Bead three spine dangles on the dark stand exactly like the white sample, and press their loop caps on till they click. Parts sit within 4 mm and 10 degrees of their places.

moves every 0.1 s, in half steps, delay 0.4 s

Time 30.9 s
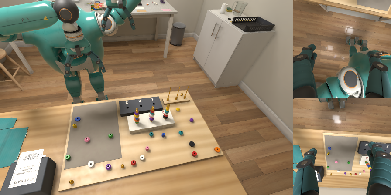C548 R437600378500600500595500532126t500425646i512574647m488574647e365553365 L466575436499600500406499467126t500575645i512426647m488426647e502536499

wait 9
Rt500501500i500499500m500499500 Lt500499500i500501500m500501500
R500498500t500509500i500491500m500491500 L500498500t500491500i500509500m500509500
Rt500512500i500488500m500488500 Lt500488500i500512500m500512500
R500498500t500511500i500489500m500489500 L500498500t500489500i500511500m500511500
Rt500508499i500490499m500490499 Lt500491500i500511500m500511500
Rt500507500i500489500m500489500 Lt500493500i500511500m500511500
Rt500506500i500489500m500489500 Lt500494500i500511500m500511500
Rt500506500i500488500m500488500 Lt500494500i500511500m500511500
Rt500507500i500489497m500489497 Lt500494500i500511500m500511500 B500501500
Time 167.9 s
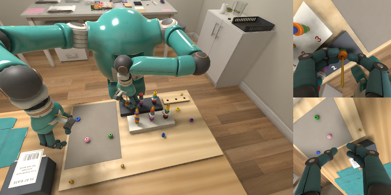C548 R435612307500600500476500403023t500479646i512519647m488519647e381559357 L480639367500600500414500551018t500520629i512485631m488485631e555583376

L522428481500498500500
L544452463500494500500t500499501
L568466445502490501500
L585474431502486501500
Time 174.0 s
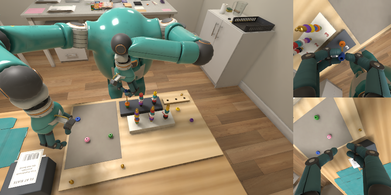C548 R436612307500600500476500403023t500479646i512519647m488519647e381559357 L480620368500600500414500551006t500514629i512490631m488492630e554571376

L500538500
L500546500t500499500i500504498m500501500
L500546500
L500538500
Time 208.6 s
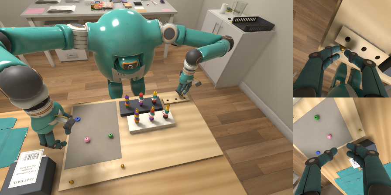C548 R436612307500600500476500403023t500479646i512519647m488519647e381560357 L555646398499600502424501435007t500513646i512488647m488488647e613595444

Lt500496498i500504498m500503498
hold
Lt500495498i500505498m500503499
hold
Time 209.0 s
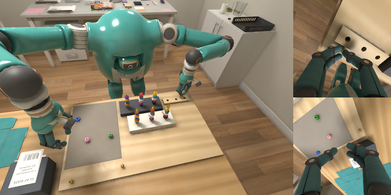C548 R435612307500600500476500403023t500479646i512519647m488519647e381560357 L555646398499600502424501435000t500508646i512492647m488493647e613595444

hold
L500494500i500506498
L498482499
L496466499
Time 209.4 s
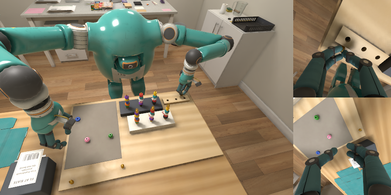C548 R435612307500600500476500403023t500479646i512519647m488519647e381560357 L555646398499600502424501435000t500506645i512493647m488496645e613595444

L493452496500506500500
L477446487500524500500e493492454
L459446478500544500500e486488427
L444448469499556502500e474478409
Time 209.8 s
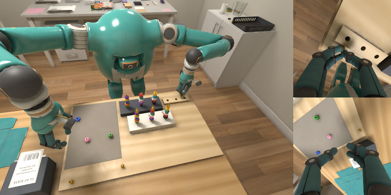C548 R436612307500600500476500403023t500479646i512519647m488519647e381560357 L555644398499600502424500435000t500506645i512493647m488496646e613594444

L439448466499562502500e471468408
L437450465499564502500e462458410
L437450465498566501500e459448419
L435448465498566501500e457440427
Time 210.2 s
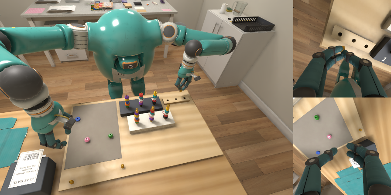C548 R436612307500600500476500403023t500479646i512519647m488519647e381560357 L550633395499600502414500449000t500506645i512493647m488496646e611591434

L435448465498564499500e455442433
L435448465498566499500e449444437
L437452465499566502500e449442448
L441458468499562502500e449452454
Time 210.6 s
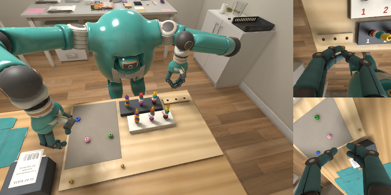C548 R436612307500600500476500403023t500479646i512519647m488519647e381560357 L537622388499600501400499495000t500506645i512493647m488496646e604582415

Re499496502 L448468472500554500500e452472459
L470484483500532500500
L491496495
L500496500498502501500
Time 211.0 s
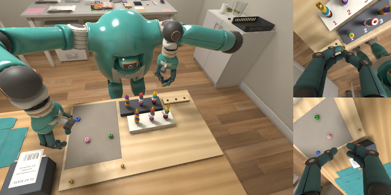C548 R435612307500600500476500403023t500479646i512519647m488519647e381560357 L522611380500600501410500544000t500506645i512493647m488496646e592570401

hold
hold
L498518499494498492500e494488498
L498534499488498484500e485480494
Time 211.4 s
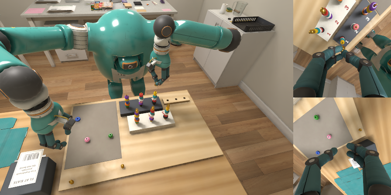C548 R435612307500600500476500403023t500479646i512519647m488519647e381559357 L515606376500600501424500565000t500506645i512493647m488496646e585566395

L498536501490500485500e486490490
L498530501493500490500e489502488
L500522500495500494500e493502494
L500518500
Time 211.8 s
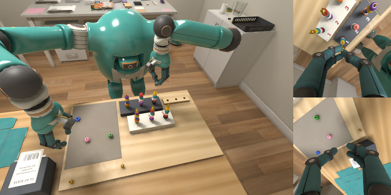C548 R436612307500600500476500403023t500479646i512519647m488519647e381559357 L515608376502600498424503565000t500506645i512493647m488496646e585565395

L500516500
L500514500
hold
Lt500497499i500506497
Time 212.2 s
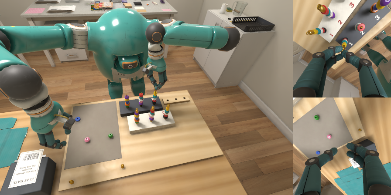C548 R436612307500600500476500403023t500479646i512519647m488519647e381559357 L515614376510599492425513564000t500506645i512493647m488496646e582564393

hold
hold
L500506500
L500512500
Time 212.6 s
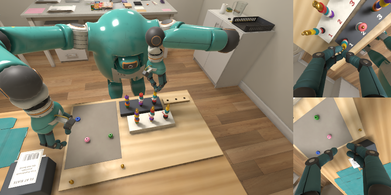C548 R436612307500600500476500403023t500479646i512519647m488519647e381559357 L515617376510599492425513564000t500506645i512493647m488496646e583565393

L500518500
L500520500t500496498i500505498
L502520501
L502516501
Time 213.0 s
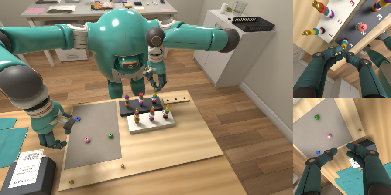C548 R435612307500600500476500403023t500479646i512519647m488519647e381559357 L515618376510599492425513564000t500506646i512493647m488496646e583566393

L502506501
L502496501
L502488499
L500482500
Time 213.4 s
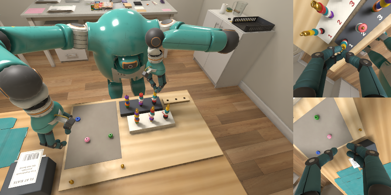C548 R435612307500600500476500403023t500479646i512519647m488519647e381559357 L515619376510599491425513564000t500505644i512492647m488496646e583566392

L499484502
Li500504499
hold
hold
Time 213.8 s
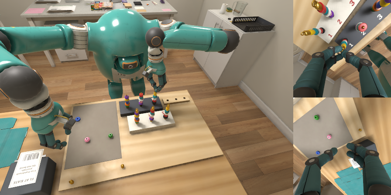C548 R436612307500600500476500403023t500479646i512519647m488519647e381559357 L515617376510599492425513564000t500506645i512493647m488496646e583566393

L499506498
L498512499
L500510500
hold
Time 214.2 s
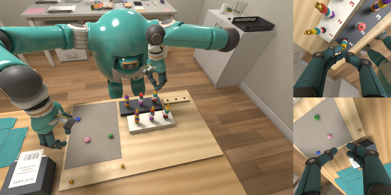C548 R436612307500600500476500403023t500479646i512519647m488519647e381559357 L515616377510599492425513564000t500506645i512493647m488496646e583565393

hold
hold
R523514494 L500502500t500498499i500502499m500501500
R551530490500502500500 Lt500499500i500501500m500501500
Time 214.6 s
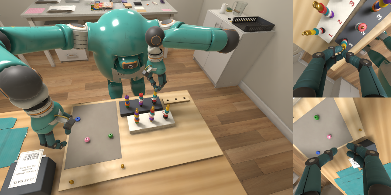C548 R435612307500600500476500403023t500479646i512519647m488519647e381559357 L515617376510599492425513564000t500506645i512493647m488496646e583566392

R578548483 L500498500t500502500i500498500m500498500
R595558480500502500500 L502490501t500503500i500497500m500497500
R602562480500504500500 L502474499t500504500i500496500m500495500
R602562478 L509460498t500508500i500492499m500491500
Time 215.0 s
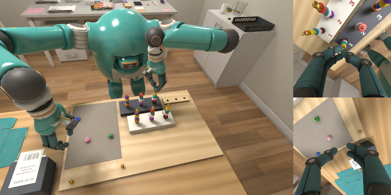C548 R439614306500600500476500403023t500479646i512519647m488519647e382560356 L515617376510599492425513564000t500506645i512493647m488496646e583566392

R602562480498502499500 L534466499503500503500t500516500i500486499m500483500
R597558480498502499500e597532482 L563482498505500506500t500523500i500479499m500477500
R580546484498502499500e582524491 L597496497506500508500t500519500i500482500m500480501e577510581
R557532490498502499500 L618504497506500508500t500512500e582510603
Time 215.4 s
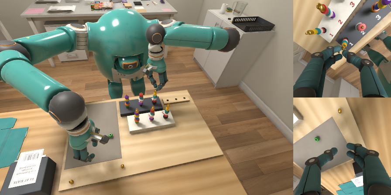C548 R459626302500600501474501404023t500479646i512519647m488519647e398565348 L515614376510599492425513564001t500509645i512489647m488493646e583565393

R529518494 L626508497507500506500
L620508497505500506500m500497500
L599506497505500506500
L569504499505500506500
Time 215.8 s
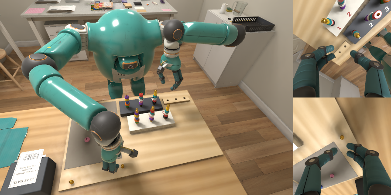C548 R478638298500600501472500404023t500479646i512519647m488519647e419573344 L532610375506600495424507565043t500531645i512470647m488471646e593564404

L538502499503500503500
hold
hold
hold
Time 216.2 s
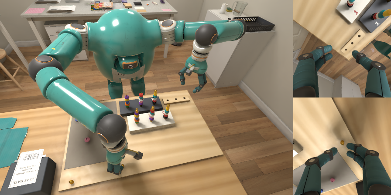C548 R480639297500600500472500404023t500479646i512519647m488519647e423574344 L555612375501600499424501565049t500534645i512467647m488467647e606567425

hold
R500516500t500505500i500496500m500495500
R500532500t500506500i500495500m500494500
R500534500t500506500i500495500m500494500
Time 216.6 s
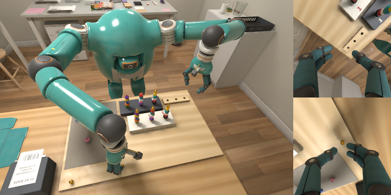C548 R480639297500600500472500404023t500479646i512519647m488519647e423574344 L557612375500600500424500565050t500534645i512467647m488467647e607567429

R500524500t500506500i500495500m500494500
R500514500t500506500i500495500m500494500
Rt500506500i500495500m500494500
Rt500506500i500495500m500494500
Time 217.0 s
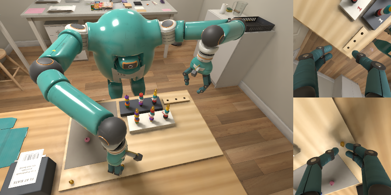C548 R480644297500600500472500404015t500484646i512516647m488515647e423576344 L557612375500600500424500565050t500534645i512467647m488467647e607567429

Rt500505500i500495500m500494500
Ri500495500
Rt500503499i500498499m500498499
R500498500t500505497i500497498m500497498
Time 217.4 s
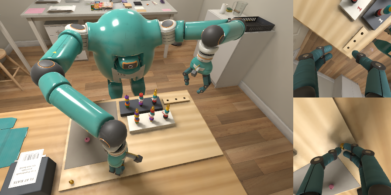C548 R480646297500600500472500404002t500490646i512511647m488509647e423578343 L557612375500600500424500565050t500534645i512467647m488467647e607567429

R500492500
R500482500t500505498i500494498m500496498
R501466502t500505498i500495498
R502450509
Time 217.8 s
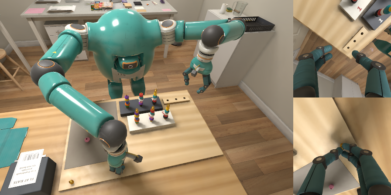C548 R480646297500600500472500404000t500494646i512508647m488505647e423578343 L557612375500600500424500565050t500534645i512467647m488467647e607567429

R508442531500502500500i500495498
R514438560e479452506
R518432582500504500500
R520426595502506501500
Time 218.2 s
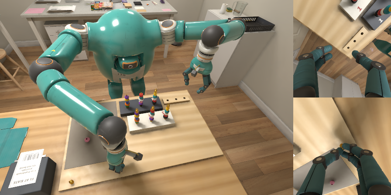C548 R480641297500600500472500404000t500495645i512508647m488504646e422576344 L557612375500600500424500565050t500534645i512467647m488467647e607567429

R521426600502506501500
R523426600502506501500
R523430600502506501500e499450516
R523436600502504501500e505450518
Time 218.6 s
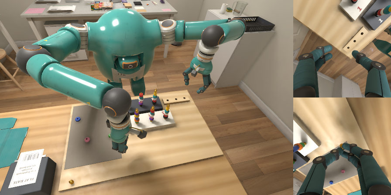C548 R484626311500600499470499405000t500495645i512509647m488504646e418566345 L557612375500600500424500565050t500534645i512467647m488467647e607567429

R522454602502504501500
R523476607502506501500
R525490614502506501500
R527496616502506501500
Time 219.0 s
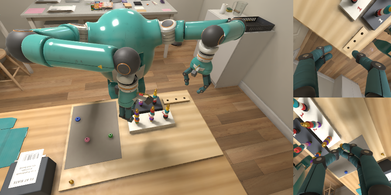C548 R489611333500600499466499406000t500495645i512509647m488504646e416556348 L557612375500600500424500565050t500534645i512467647m488467647e607567429

R523502600e530478511
R517506576501504498500e530482511
R509506540e515490506
R502504513
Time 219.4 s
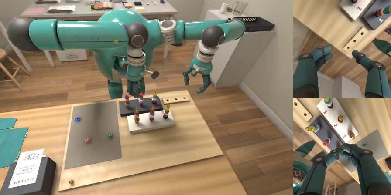C548 R494606357500600500462500408000t500495645i512509647m488504646e419549351 L557612375500600500424500565050t500534645i512467647m488467647e607567429

R500502500502500501500
hold
R500500500
R499502502
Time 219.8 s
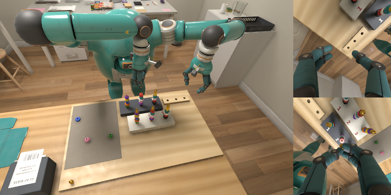C548 R497607371500600499460499408000t500495645i512509647m488504646e425545353 L557612375500600500424500565050t500534645i512467647m488467647e607567429

R499518502490500499500
R499534504480500496500
R499534504480500496500
R499528504486500498500
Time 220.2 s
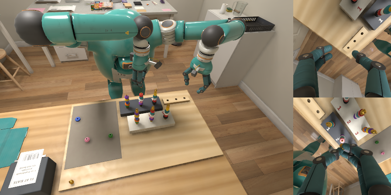C548 R497607371500600500460500408000t500495645i512509647m488504646e425545353 L557612375500600500424500565050t500534645i512467647m488467647e607567429

R499522502492500500500
R500516500
R500516500
R500514500
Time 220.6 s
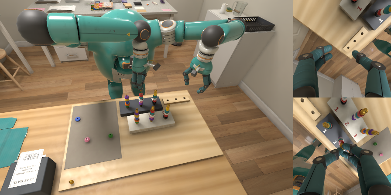C548 R497613371502599488460490409000t500495645i512509647m488504646e426545353 L557612375500600500424500565050t500534645i512467647m488467647e607567429

R500510500
hold
hold
hold
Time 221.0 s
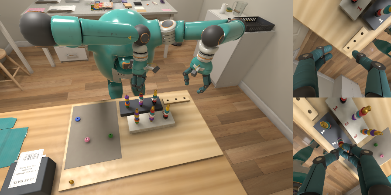C548 R497617371502599486460488409000t500495645i512509647m488504646e427546353 L557612375500600500424500565050t500534645i512467647m488467647e607567429

R500506500
R500512500
R500516500
R498520499
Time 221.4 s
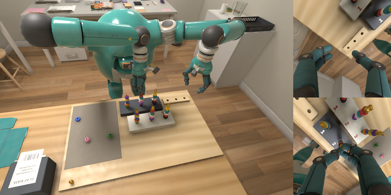C548 R497618371502599486460488409000t500495645i512509647m488504646e428546353 L557612375500600500424500565050t500534645i512467647m488467647e607567429

hold
R498514499
R498506499
R498496499
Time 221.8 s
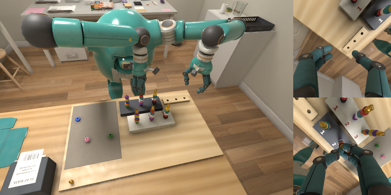C548 R497619371502599485459487409000t500496644i512509647m488504646e428547353 L557612375500600500424500565050t500534645i512467647m488467647e607567429

R498488499
R500480500
R500484500
hold
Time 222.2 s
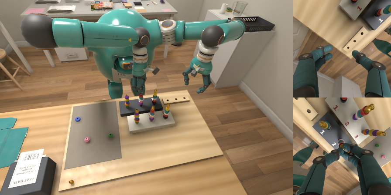C548 R497618371502599485459488409000t500496644i512509647m488504646e428547352 L557612375500600500424500565050t500534645i512467647m488467647e607567429

hold
hold
hold
hold
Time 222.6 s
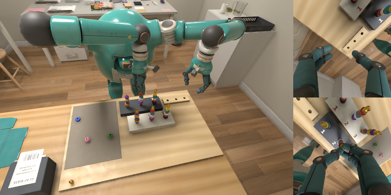C548 R497616371502599486460488409000t500496645i512509647m488504646e427546353 L557612375500600500424500565050t500534645i512467647m488467647e607567429

R502506501
R500512500
R500510500
hold
hold
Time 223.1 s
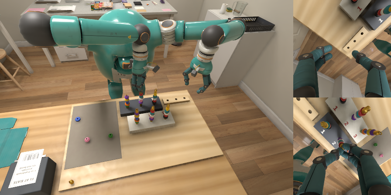C548 R497616371502599486460488409000t500496645i512509647m488504646e427546353 L557612375500600500424500565050t500534645i512467647m488467647e607567429

hold
R500502500t500502499i500497499m500498499
R500504500t500501500i500499500m500499500
R500500500t500498500i500502500m500502500
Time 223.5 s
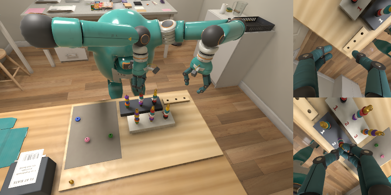C548 R497617371502599486460488409000t500496645i512509647m488504646e428547353 L557612375500600500424500565050t500534645i512467647m488467647e607567429

R498490499t500497500i500503500m500503500
R499470498t500496500i500504500m500504500e491482508
R496458493t500491500i500508499m500509500e485476510
R481466472504502499500t500488500i500509499m500513500
R465484448508504500500i500506499m500511500
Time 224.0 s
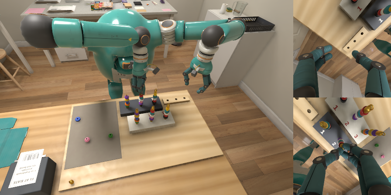C548 R497618371502599486460488409000t500495645i512509648m488504647e428547352 L557612375500600500424500565050t500534645i512467647m488467647e607567429

R448506422510504503500t500493500i500503500
R438522407510504503500
R433532401510504501500
R432536397508506500500
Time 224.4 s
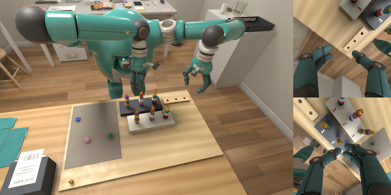C548 R495611369502599487459489409010t500487645i512516647m488512646e424544354 L558612375500600500424500565050t500534645i512467647m488467647e607567429

R432538397508506500500e440534499
R432538399508506500500e454528501
R433536401504506501500
R433534401500506500500
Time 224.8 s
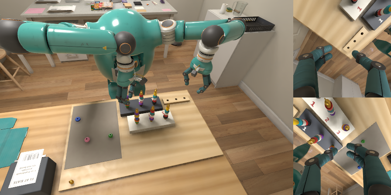C548 R482614350501600495456496410022t500480645i512519647m488519646e408552351 L557612375500600500424500565050t500534645i512467647m488467647e607567429

R433536401
R432538399498504501500
R432538399498506501500
R433536399498506499500e502524492
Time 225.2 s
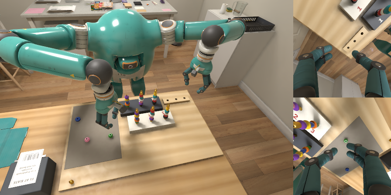C548 R467623328500600500452501412022t500480645i512519647m488519646e396559350 L557612375500600500424500565050t500534645i512467647m488467647e607567429

R435534402498506499500
R438534407498506501500
R449530425499504502500
R466520446498504499500
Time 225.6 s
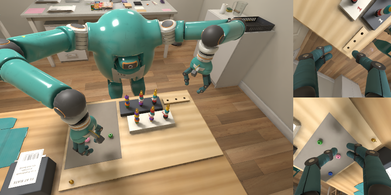C548 R452631306500600500449500414022t500480645i512519647m488519646e392566350 L557612375500600500424500565050t500534645i512467647m488467647e607567429

R483508472498502499500
hold
R502500501
hold
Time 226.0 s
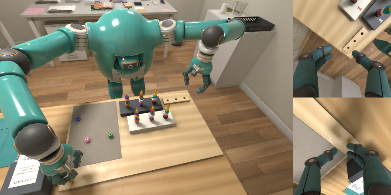C548 R438638287500600501446501416022t500480645i512519647m488519646e396572347 L557612375500600500424500565050t500534645i512467647m488467647e607567429

R500500500500496500500t500504500i500496500m500496500
R501502498500472500500t500502500i500498500m500498500
R501506498500448500500t500504499i500497499m500497499
R501508498500438500500t500501500i500499500m500499500
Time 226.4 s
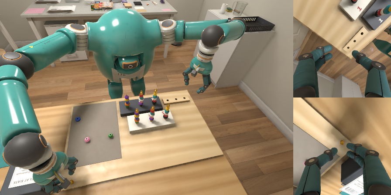C548 R436639283500600500445500417022t500480645i512519647m488519646e398574347 L557612375500600500424500565050t500534645i512467647m488467647e607567429

R499508498500438500500t500504499i500497499m500497499e499502502
R499516498500448500500t500501501i500499501m500499501e502502501
R499522498500462500500t500502500i500498500m500499500
R500524500500480500500t500499501i500501501m500501501
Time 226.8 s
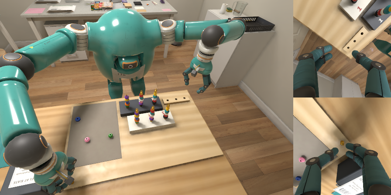C548 R436640283500600500463500407018t500482645i512517646m488517646e398575346 L557612375500600500424500565050t500534645i512467647m488467647e607567429

R500524500i500500501m500500501
Ri500501500m500500501
R502504501i500500499m500499500
Ri500500499
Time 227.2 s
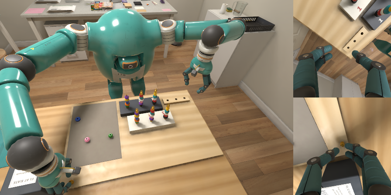C548 R436643283500600500500500400014t500484645i512515647m488515646e398576346 L557612375500600500424500565050t500534645i512467647m488467647e607567429

R500500500
Rt500505500i500496501m500495500
Rm500494500
Rt500506500i500495500
